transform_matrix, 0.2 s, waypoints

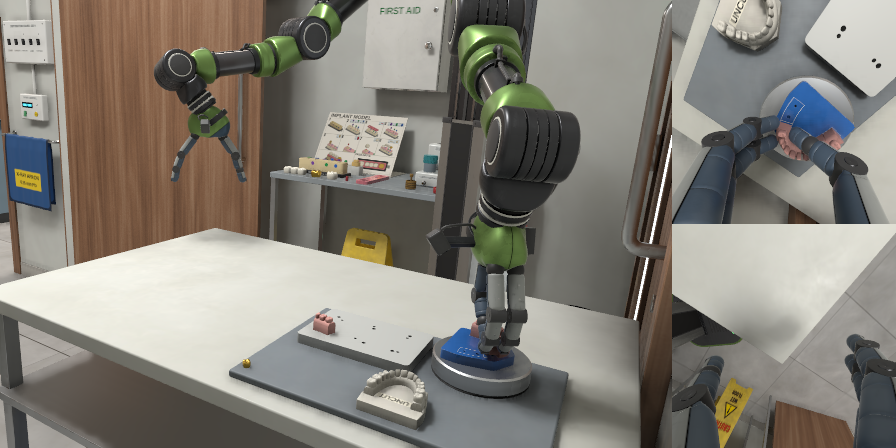R 566 43 148, 0 0 -100, 100 0 0, 126, tips 0 -75 146, 12 74 147, -12 74 147. L 231 738 69, 1 13 -99, -17 -98 -13, 9, tips 0 13 146, 12 -13 146, -12 -13 146. Base. Camera 552 1257 334, -22 -95 -23, -97 22 6
right matrix: 0.000 1.000 -0.002 0.566 1.000 0.000 -0.002 0.043 -0.002 -0.002 -1.000 0.148; gripper: 0.126; thumb: 0.000 -0.075 0.146; index: 0.012 0.074 0.147; middle: -0.012 0.074 0.147
left matrix: 0.985 -0.175 0.007 0.231 -0.174 -0.976 0.128 0.738 -0.015 -0.127 -0.992 0.069; gripper: 0.009; thumb: 0.000 0.013 0.146; index: 0.012 -0.013 0.146; middle: -0.012 -0.013 0.146
base: 0.000 0.000 0.000

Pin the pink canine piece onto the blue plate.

right matrix: 0.000 1.000 -0.002 0.566 1.000 0.000 -0.002 0.044 -0.002 -0.002 -1.000 0.148
left matrix: 0.985 -0.175 0.007 0.232 -0.174 -0.976 0.128 0.738 -0.015 -0.127 -0.992 0.065; gripper: 0.000; thumb: 0.000 0.010 0.144; index: 0.012 -0.011 0.145; middle: -0.012 -0.010 0.145
